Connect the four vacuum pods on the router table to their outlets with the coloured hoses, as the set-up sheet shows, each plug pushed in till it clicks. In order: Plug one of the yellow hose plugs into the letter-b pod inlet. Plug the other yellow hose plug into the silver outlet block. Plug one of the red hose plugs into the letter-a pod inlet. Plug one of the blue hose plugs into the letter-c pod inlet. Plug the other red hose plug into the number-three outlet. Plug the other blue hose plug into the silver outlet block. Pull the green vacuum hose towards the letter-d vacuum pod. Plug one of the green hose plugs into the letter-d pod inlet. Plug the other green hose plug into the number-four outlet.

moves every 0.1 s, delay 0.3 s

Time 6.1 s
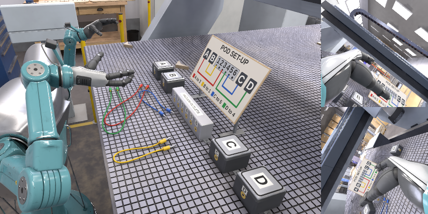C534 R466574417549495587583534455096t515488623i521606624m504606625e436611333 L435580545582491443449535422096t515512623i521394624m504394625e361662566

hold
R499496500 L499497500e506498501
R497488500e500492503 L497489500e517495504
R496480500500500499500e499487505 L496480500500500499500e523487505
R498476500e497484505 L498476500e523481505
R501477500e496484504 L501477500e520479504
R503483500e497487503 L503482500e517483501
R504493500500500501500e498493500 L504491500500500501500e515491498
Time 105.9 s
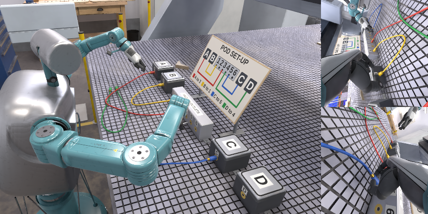C534 R523663454534593511469500595003t518534606i519558608m507545562e488622361 L474637544537588530438500578014t517473606i517432608m507457574e382621573

R503500501499500502500
R505500502499500504500
R505500502
R505500502t502512494i502488493
R506500502t502511494
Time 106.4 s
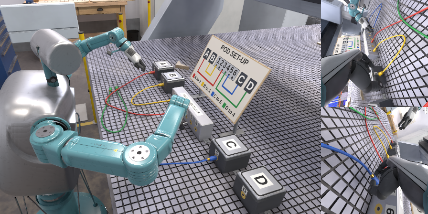C534 R523663454534594511469500595003t518533606i519558608m507545562e488622362 L474637544537588530438500578014t517473606i517432608m507457574e382621573

R506500502t501509495i501490494
R505500502t501509496i501490494
R505500502
R504500501t501510495i502489493
R503500501t501509496i502490494
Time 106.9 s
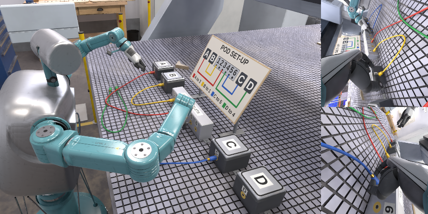C534 R526663455531595510469500595003t518533606i519558608m507545562e489623365 L474637544537588530438500578014t517473606i517432608m507457574e382621573

hold
Rt502509496
hold
hold
R502500500501500497500
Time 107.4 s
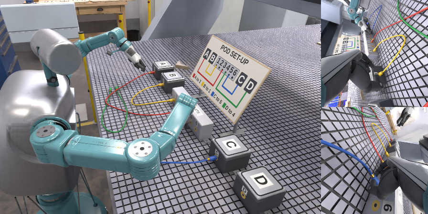C534 R528663455531595510469500595003t517533606i518558608m507545562e489623366 L474637544537588530438500578014t517473606i517432608m507457574e382621573

R503500501502500494500
R504500501502500493500
R504499501502500494500t501512495i502488493e499497496
R505499501t501514493i503486491
R505499501t502516492i504484490
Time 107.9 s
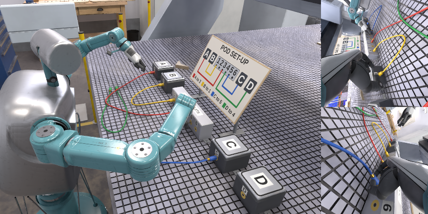C534 R528663456535593512469500595003t518533606i518558608m507545562e489623365 L474637544537588530438500578014t517473606i517432608m507457574e382621573

R505499501t502518490i504482488
R505499501t502520489i504481487
R505499501i505480486
R506499501
R507499501
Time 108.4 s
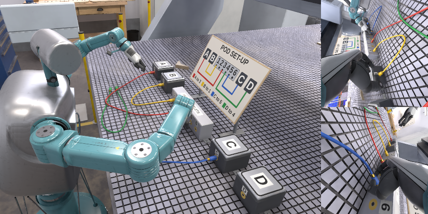C534 R530663456539591513468500595003t518534606i518558608m507545562e489623365 L474637544537588530438500578014t517473606i517432608m507457574e382621573

R508499501
R508499502
R509499502
R509499502
R509498502
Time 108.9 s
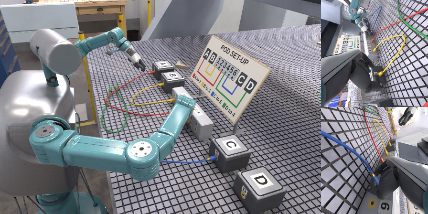C534 R531663457539591513468500595003t518534606i518558608m507545562e489623366 L474637544538588530438500578014t517473606i517432608m507457574e382621573

R508498502
R508499502
R508498502
R509498502
hold
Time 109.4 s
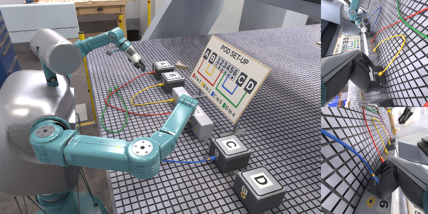C534 R533663457539591513468500595003t518534606i518558608m507545562e490624368 L474637544538588530438500578014t517473606i517432608m507457574e382621573

R509498502t502520489
hold
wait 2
R505498500
R502498499
R500498499
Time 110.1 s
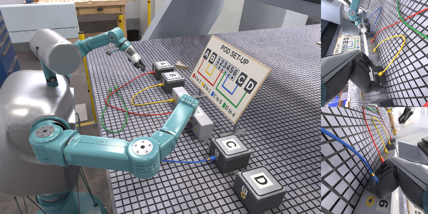C534 R533663458539591513468500595002t520534605i518558608m507545562e490624369 L474637544538588530438500578014t517473606i517432608m507457574e382621573

R497498498
R497499498500501500500
R498499499
hold
hold
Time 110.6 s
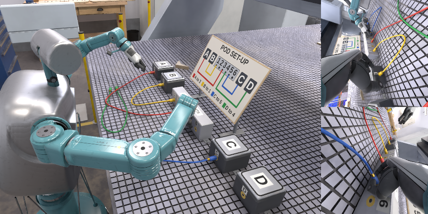C534 R533663457540591513468500595002t518534606i518558608m507545562e490624367 L475637545537588530438500578014t517473606i517432608m507457574e382621573

hold
Rt501511495i502489494
R498498499t501500500i500499500
R499497500t500499500i500501500
R499498500t500498500i500501499
R499498500t500497501i500501499
R499497500t500497499i500502499
R498493499t499492501i499508499m500499504
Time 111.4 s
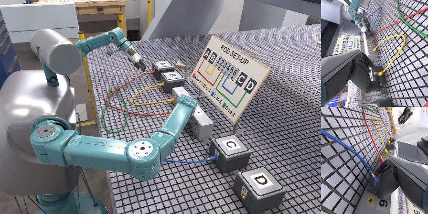C534 R533663457540591513469500595004t518533607i518560609m507545562e490623367 L475637544537588530438500578014t517473606i517432608m507457574e382621573

R497488499t499495500i499507499m500498507
R494479498t500498500m500498507
R489473497500499500500i500501500m499500506e498484496
R478473498500492500500m499501505e497484494
R466476500500485499500
